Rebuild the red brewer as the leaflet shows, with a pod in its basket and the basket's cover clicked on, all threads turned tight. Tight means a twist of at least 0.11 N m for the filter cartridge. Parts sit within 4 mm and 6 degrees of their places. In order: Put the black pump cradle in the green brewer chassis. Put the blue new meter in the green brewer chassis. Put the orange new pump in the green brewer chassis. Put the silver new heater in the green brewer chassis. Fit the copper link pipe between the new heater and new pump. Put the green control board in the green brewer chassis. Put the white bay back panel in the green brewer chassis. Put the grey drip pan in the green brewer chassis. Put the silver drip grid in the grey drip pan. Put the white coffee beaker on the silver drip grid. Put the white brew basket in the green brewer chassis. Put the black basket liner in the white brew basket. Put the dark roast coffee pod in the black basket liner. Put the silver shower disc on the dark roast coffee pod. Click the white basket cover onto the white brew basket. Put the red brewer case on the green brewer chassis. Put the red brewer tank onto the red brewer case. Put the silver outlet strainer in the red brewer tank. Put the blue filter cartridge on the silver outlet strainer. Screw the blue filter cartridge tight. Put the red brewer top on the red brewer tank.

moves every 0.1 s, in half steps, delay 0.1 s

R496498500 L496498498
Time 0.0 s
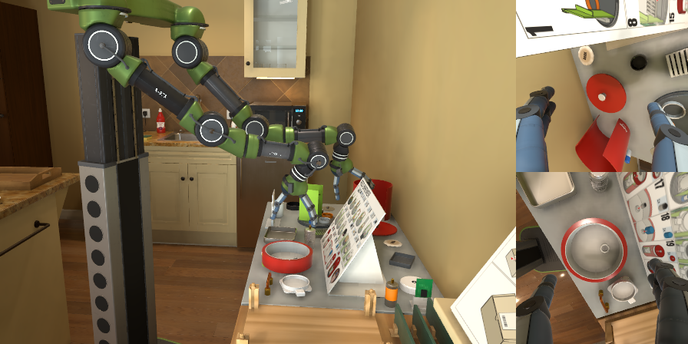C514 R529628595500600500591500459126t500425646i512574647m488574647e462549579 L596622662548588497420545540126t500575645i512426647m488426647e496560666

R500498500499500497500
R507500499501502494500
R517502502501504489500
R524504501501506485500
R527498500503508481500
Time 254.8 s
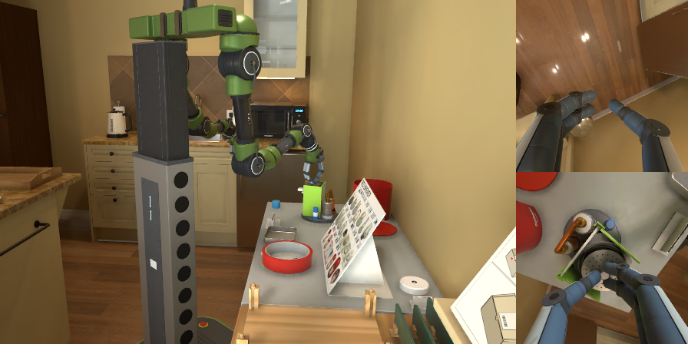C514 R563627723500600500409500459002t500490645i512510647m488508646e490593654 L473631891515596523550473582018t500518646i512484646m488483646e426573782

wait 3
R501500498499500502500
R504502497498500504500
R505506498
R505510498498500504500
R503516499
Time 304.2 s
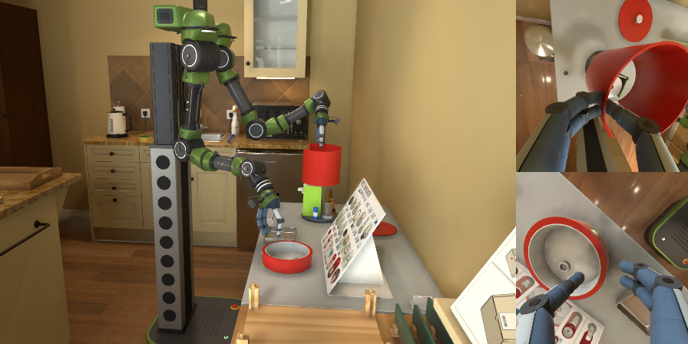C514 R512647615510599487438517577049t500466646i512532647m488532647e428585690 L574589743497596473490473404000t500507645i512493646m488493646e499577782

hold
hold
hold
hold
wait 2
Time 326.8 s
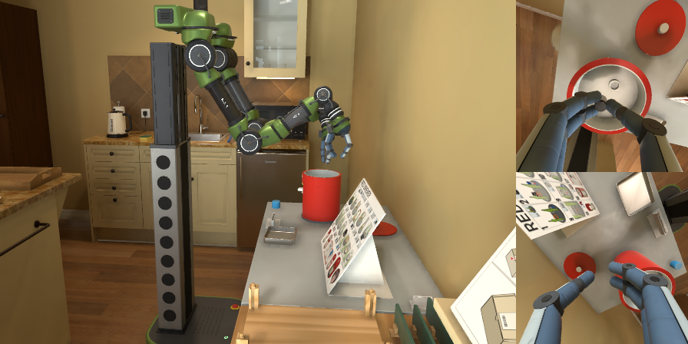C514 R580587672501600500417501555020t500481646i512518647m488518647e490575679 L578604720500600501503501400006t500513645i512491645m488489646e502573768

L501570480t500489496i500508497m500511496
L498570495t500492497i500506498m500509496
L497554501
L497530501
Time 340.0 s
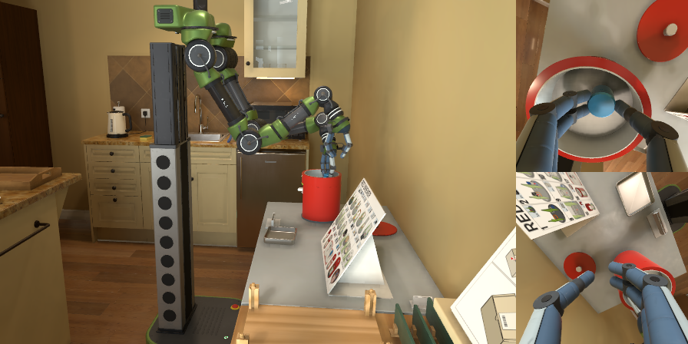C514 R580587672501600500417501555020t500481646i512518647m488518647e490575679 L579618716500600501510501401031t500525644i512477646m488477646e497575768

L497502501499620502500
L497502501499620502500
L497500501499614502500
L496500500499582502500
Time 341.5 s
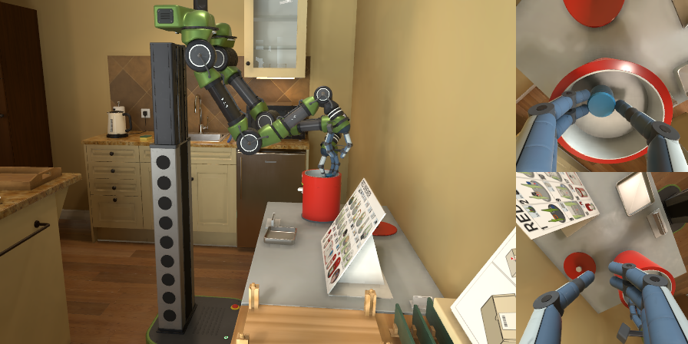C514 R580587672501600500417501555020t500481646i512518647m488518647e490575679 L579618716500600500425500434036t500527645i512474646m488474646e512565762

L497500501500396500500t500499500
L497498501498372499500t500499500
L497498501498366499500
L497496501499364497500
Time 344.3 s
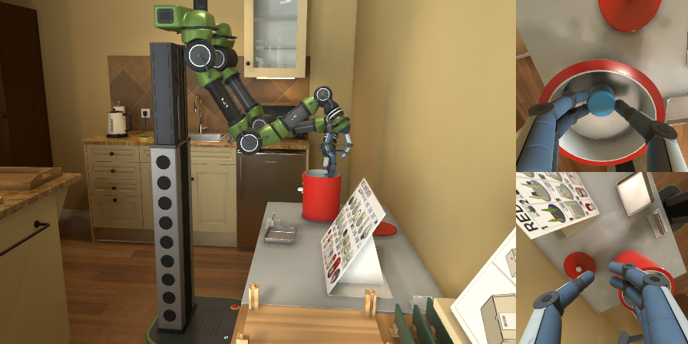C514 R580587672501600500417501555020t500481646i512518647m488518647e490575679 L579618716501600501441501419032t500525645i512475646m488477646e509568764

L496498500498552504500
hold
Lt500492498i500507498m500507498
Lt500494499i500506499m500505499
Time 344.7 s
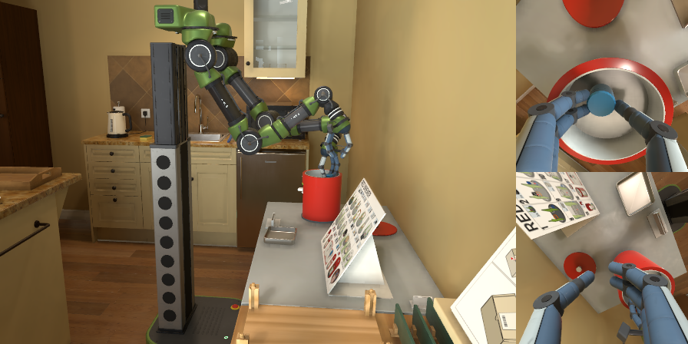C514 R580587672501600500417501555020t500481646i512518647m488518647e490575679 L579618716500600500424500435032t500525645i512475646m488477646e512565762

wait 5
L496498503t500497499i500503499m500503499
L496496503t500499500i500500501m500500501
L497498501t500502500i500498500m500498500
L499500497501492498500t500503500i500497500m500497500
L499500497501456498500t500503500i500497500m500497500
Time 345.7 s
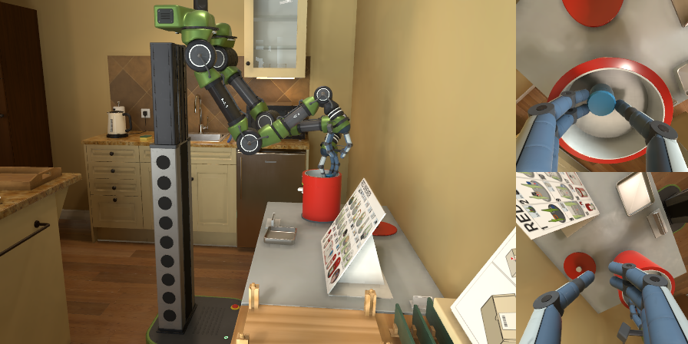C514 R580587672501600500417501555020t500481646i512518647m488518647e490575679 L579618716500600500424500435036t500527646i512473647m488475647e512565762

L501500498501414498500i500498500
L499500502500382500500m500497500
L497498501498368499500
L497498501498364499500
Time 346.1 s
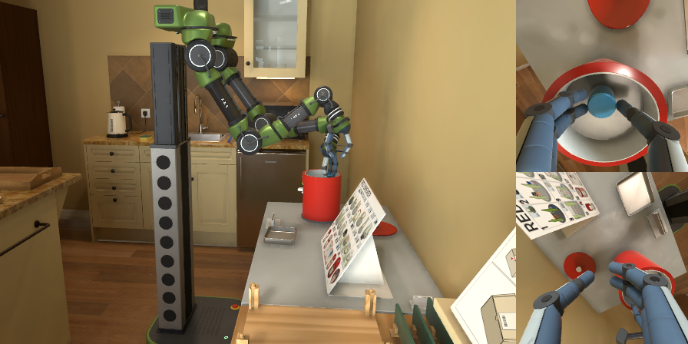C514 R580587672501600500417501555020t500481646i512518647m488518647e490575679 L579619716500600501454501411040t500529646i512471647m488473647e507569765

L497498501498364499500
L498498499498364499500
L498498499499370497500
L499496497497408496500
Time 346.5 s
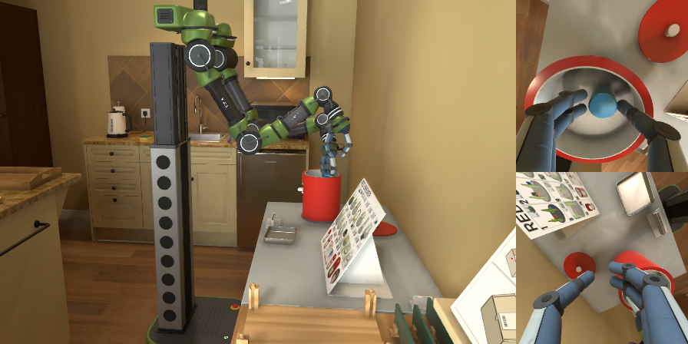C514 R580587672501600500417501555020t500481646i512518647m488518647e490575679 L579619716499600501530502405041t500530646i512471647m488471647e497576768

L499496497497450496500
hold
hold
hold
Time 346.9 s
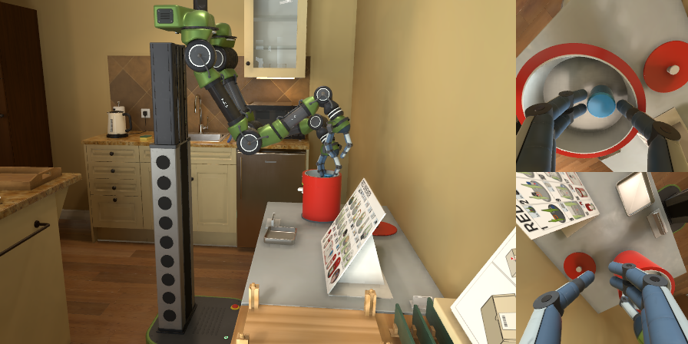C514 R580587672501600500417501555020t500481646i512518647m488518647e490575679 L579618715500600500566500425041t500530646i512471647m488471647e492578768

hold
Lt500495500i500506500m500506500
hold
Lt500495500i500506500m500506500
Lt500499500i500501500m500501500
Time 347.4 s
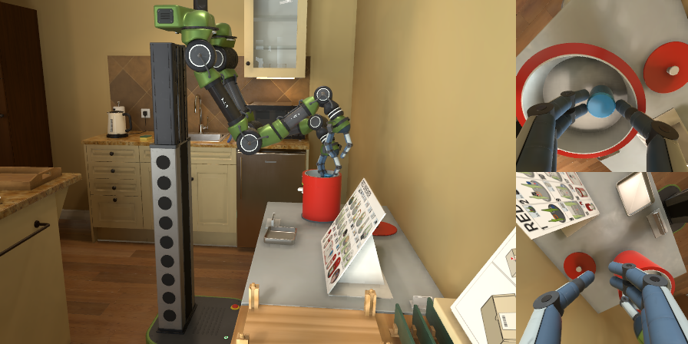C514 R580587672501600500417501555020t500481646i512518647m488518647e490575679 L579618715500600500566500425034t500526646i512475647m488475647e492578768

Lt500496499i500503499m500503499
Lt500492497i500506498m500506498
Lt500489496i500508497m500508497
Lt500490497
L496498503502522501500i500508498m500508498
L496498503502564501500
L496498503500604500500
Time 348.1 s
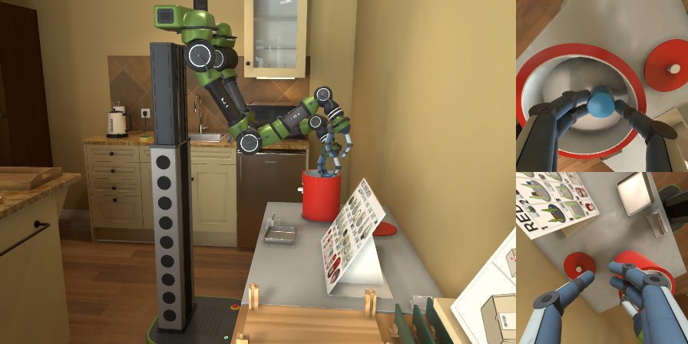C514 R580587672501600500417501555020t500481646i512518647m488518647e490575679 L579618715500600501561501421032t500525645i512476646m488476646e492578768

L496498503500628500500
L497498501497636501500
L497498501497638501500
L497498501497638501500
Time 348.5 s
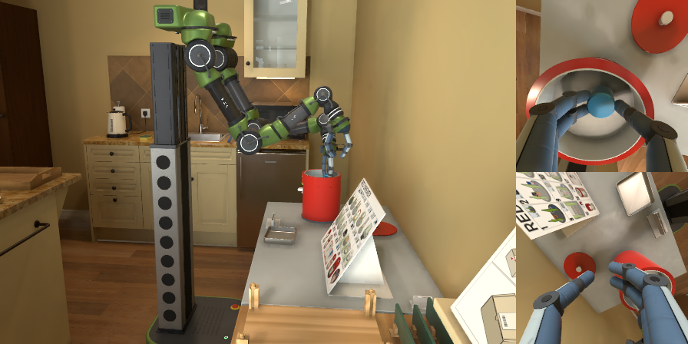C514 R580587672501600500417501555020t500481646i512518647m488518647e490575679 L579619716500600501485501401032t500525645i512476647m488476647e502573767

L498498504499638502500
L496498503499614502500
L497496501499572502500
hold
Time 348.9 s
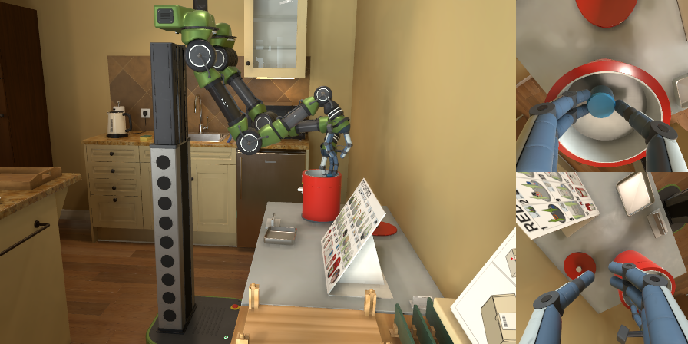C514 R580587672501600500417501555020t500481646i512518647m488518647e490575679 L579619716501600500430501429032t500525645i512476647m488476647e510567763

hold
hold
hold
L496498503
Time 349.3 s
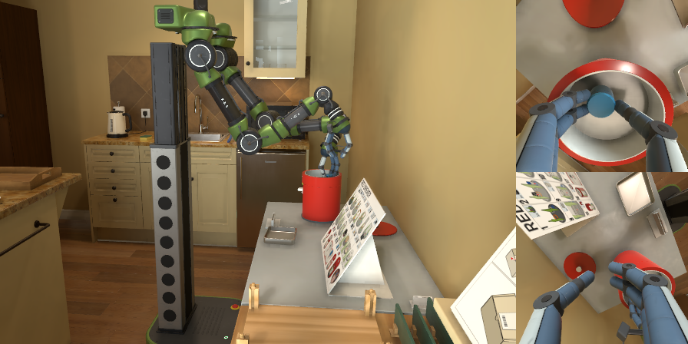C514 R580587672501600500417501555020t500481646i512518647m488518647e490575679 L579619716500600500424500435032t500525645i512476647m488476647e512565762

hold
Lt500495499i500504499m500504499
L497496501t500500501i500501500m500501500
Lt500501500i500498500m500498500
Lt500503500i500497500m500497500
L497500501500476500500i500497500m500497500
L497500501500434500500
L497500501500396500500i500498500m500498500
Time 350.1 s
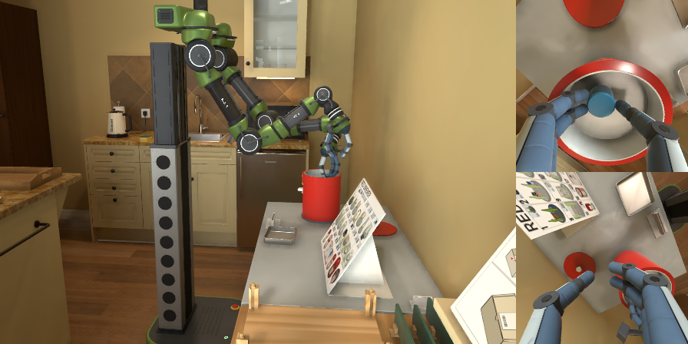C514 R580587672501600500417501555020t500481646i512518647m488518647e490575679 L579618716500600500426500433038t500528645i512473647m488473647e512565762

L497498501500374500500t500501500
L497498501500366500500
L497498501498364499500
L498498499498362499500
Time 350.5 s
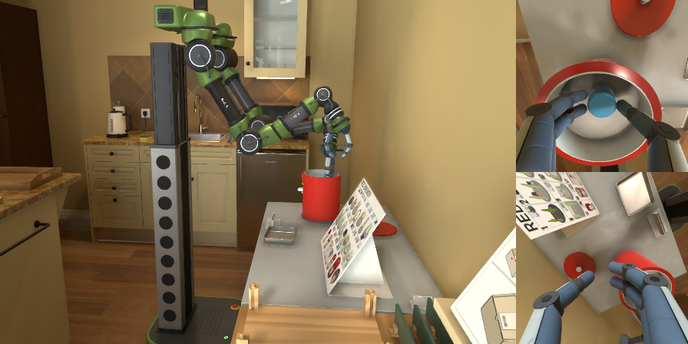C514 R580587672501600500417501555020t500481646i512518647m488518647e490575679 L579619716500600501482501402041t500529645i512471647m488471647e503572767

L498498499499362497500
L498498499499386497500
L498498499497430496500
hold
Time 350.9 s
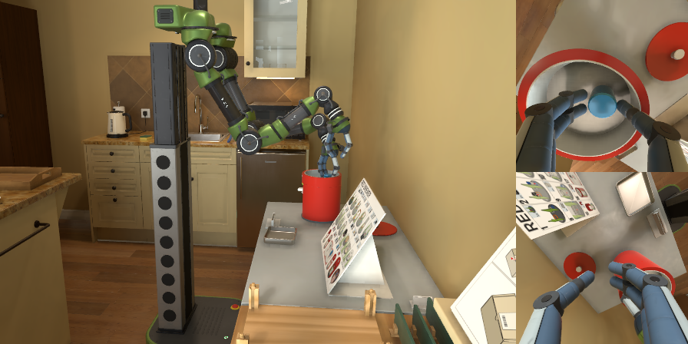C514 R580587672501600500417501555020t500481646i512518647m488518647e490575679 L579619716499600501555501417041t500529645i512471647m488471647e493577768

hold
hold
hold
Lt500496500i500505500m500505500
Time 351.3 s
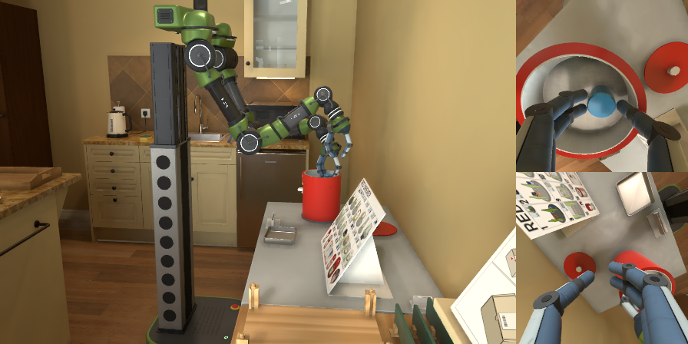C514 R580587672501600500417501555020t500481646i512518647m488518647e490575679 L579619716500600500566500425041t500529645i512471647m488471647e492578768

Lt500495500
Lt500495500i500505500m500505500
Lt500501500i500505500m500505500
Lt500498499i500502499m500502499
Lt500494498i500504498m500504498
Lt500489497i500506498m500506498
Lt500488497i500507498m500507498
L497498501500506500500t500490497
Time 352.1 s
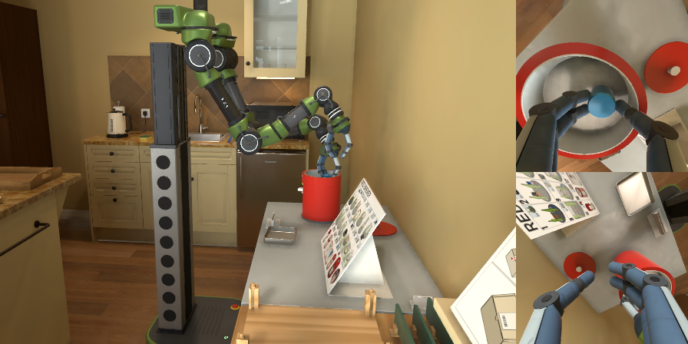C514 R580587672501600500417501555020t500481646i512518647m488518647e490575679 L579619716500600500566500425032t500526645i512476646m488476646e492578768

L497498501502542501500
L497498501502586501500
L499498502500618500500
L499498502498632499500
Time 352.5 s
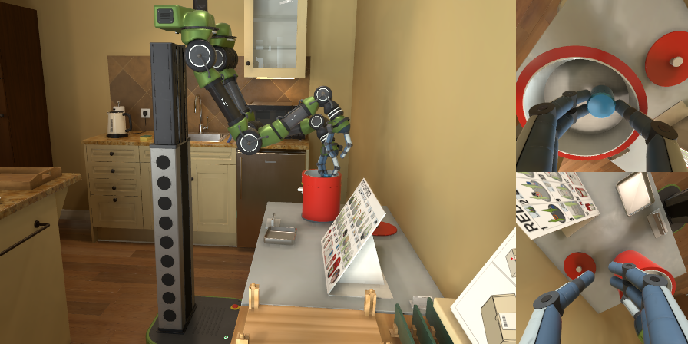C514 R580587672501600500417501555020t500481646i512518647m488518647e490575679 L579619716500600501550501413032t500525645i512476646m488476646e494577768

L499498502498636499500
L497498501497638501500
L497496501499638502500
L497496501499632502500
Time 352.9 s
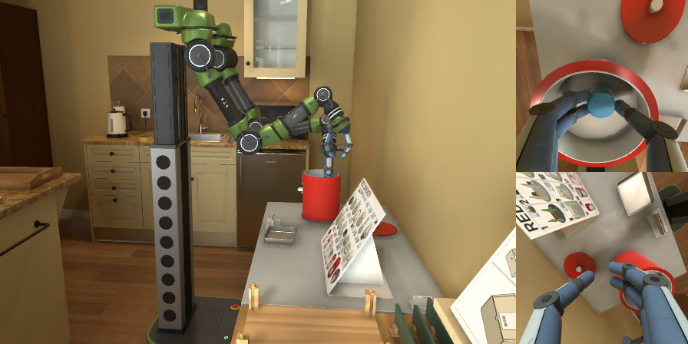C514 R580587672501600500417501555020t500481646i512518647m488518647e490575679 L579619716501600501476501403032t500525645i512476646m488476646e503572767

L496496500499596502500
L496496500
hold
hold
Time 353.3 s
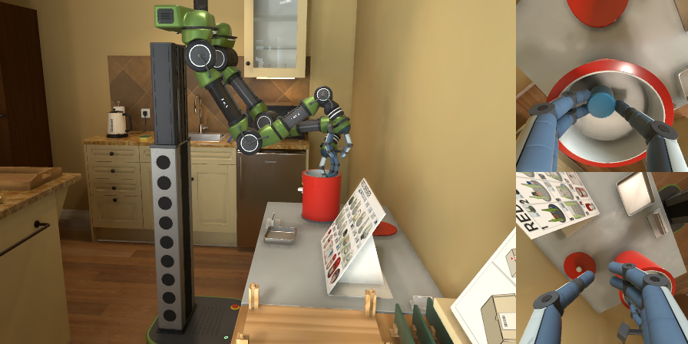C514 R580587672501600500417501555020t500481646i512518647m488518647e490575679 L579619716501600500426501433032t500525645i512476646m488476646e512565762

hold
hold
Lt500492498
L499496502t500496499i500503499m500503499
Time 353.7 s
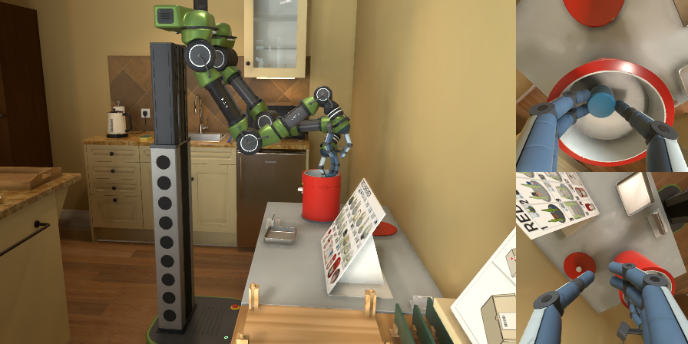C514 R580587672501600500417501555020t500481646i512518647m488518647e490575679 L579619716500600500424500435032t500525645i512476646m488476646e512565762

Lt500501500i500499500m500499500
L497498501500494500500t500502500i500498500m500498500
L497498501500456500500t500503500i500497500m500497500
L497500501500412500500
L497500501500378500500t500501500
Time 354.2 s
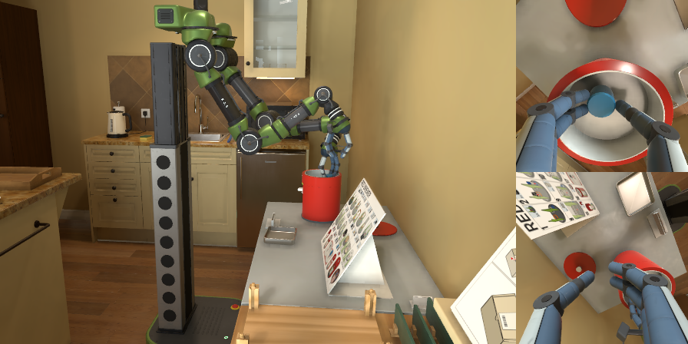C514 R580587672501600500417501555020t500481646i512518647m488518647e490575679 L579619716500600501433501426038t500528645i512473646m488473646e510567764

L497498501498364499500i500499500m500499500
L497498501498360499500i500499500m500499500
L498498499498360499500
L498498499498360499500
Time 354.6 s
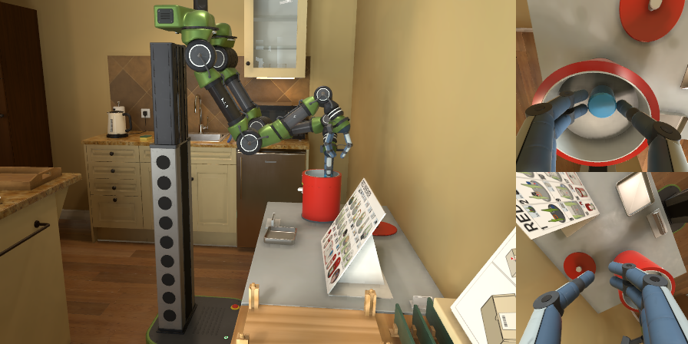C514 R580587672501600500417501555020t500481646i512518647m488518647e490575679 L579619716500600501494501400039t500529645i512472646m488472646e501573767

L498498499499368497500
L498498499497406496500
L499498497499448497500
L498498499t500501500
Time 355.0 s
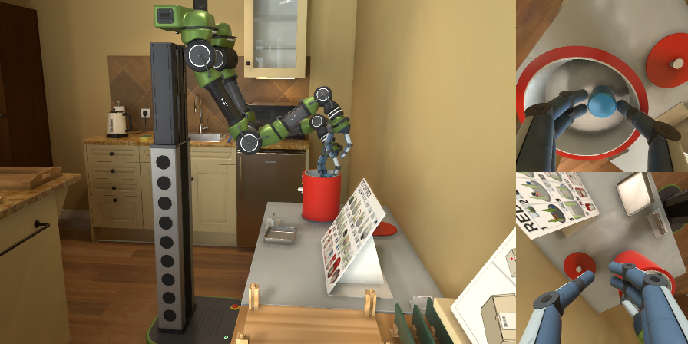C514 R580587672501600500417501555020t500481646i512518647m488518647e490575679 L579619716499600500566500425040t500529645i512472646m488472646e492578768

hold
hold
hold
Lt500496500i500505500m500505500
hold
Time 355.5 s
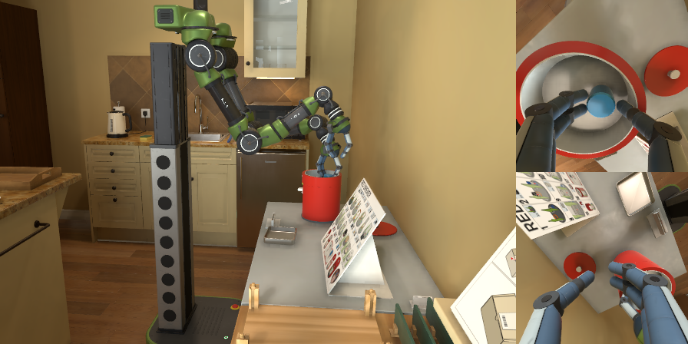C514 R580587672501600500417501555020t500481646i512518647m488518647e490575679 L579619716500600500569501428041t500530645i512472646m488472646e492578768

hold
Lt500499500i500499500m500499500
Lt500497499i500502499m500502499
Lt500494499i500505499m500505499
Lt500491498i500508498m500508498
hold
L497498501500524500500t500492498i500508498m500508498
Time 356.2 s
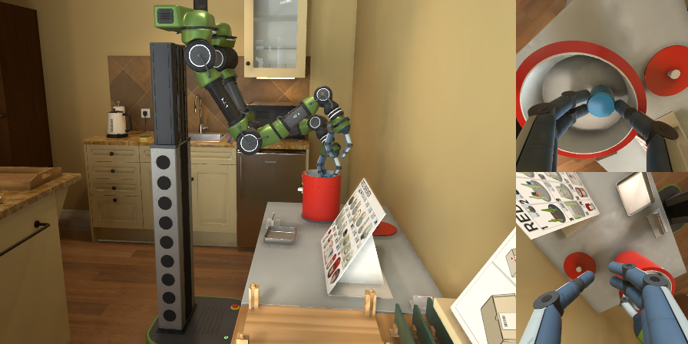C514 R580587672501600500417501555020t500481646i512518647m488518647e490575679 L579619716499600500569501428033t500525645i512475646m488475646e492578768

L496498503500566500500
L496498503500604500500
L499498502498628499500
L497498501498636499500
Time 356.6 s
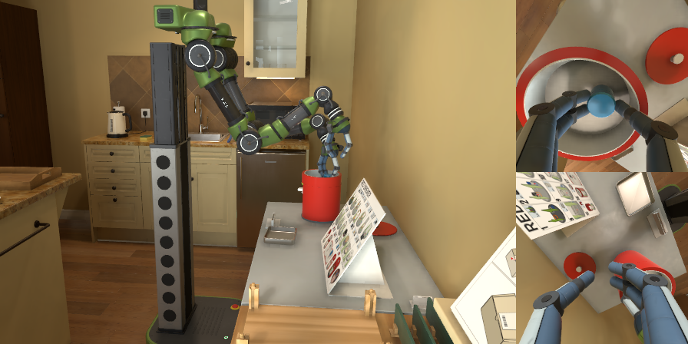C514 R580587672501600500417501555020t500481646i512518647m488518647e490575679 L579619716499600501546501411032t500525645i512476646m488476646e494577768

L497498501497638501500
L497498501497638501500
L497498501499638502500
L497498501499614502500
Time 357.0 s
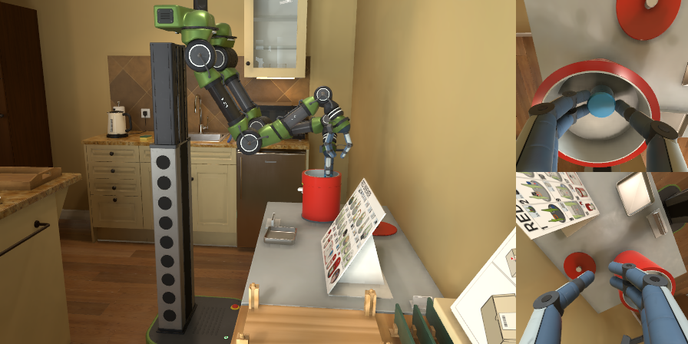C514 R580587672501600500417501555020t500481646i512518647m488518647e490575679 L579619716501600501460501408032t500525645i512476646m488476646e507569765

L496498500499572502500
hold
hold
hold
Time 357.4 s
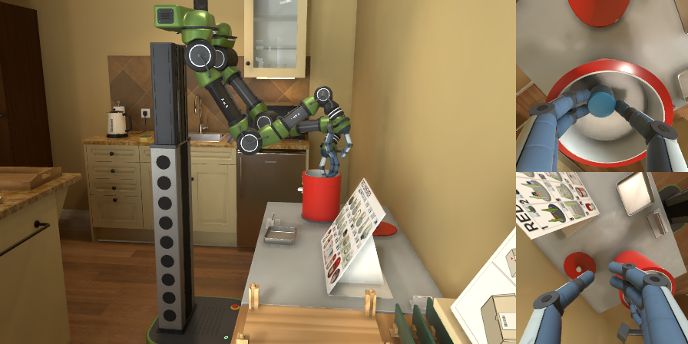C514 R580587672501600500417501555020t500481646i512518647m488518647e490575679 L579619716501600500427500431032t500525645i512476646m488476646e511566763

hold
L499498502
Lt500494499i500505499m500505499
L499496502t500499500i500501500m500501500
Lt500501500i500499500m500499500
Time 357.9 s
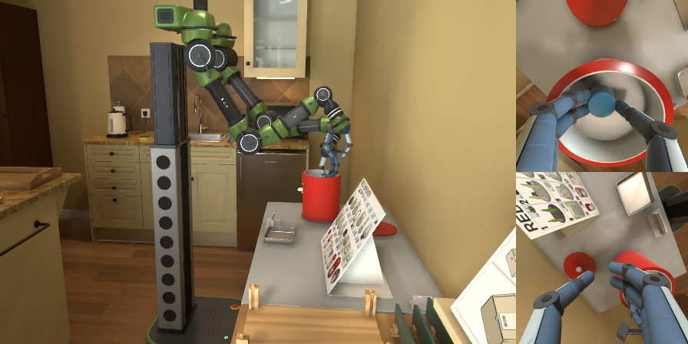C514 R580587672501600500417501555020t500481646i512518647m488518647e490575679 L579619716500600500427500432033t500526645i512476646m488476646e512565763

Lt500502500i500497500m500497500
L497500501500488500500t500502500
L497500501500448500500
L497500501500404500500
L497498501500374500500
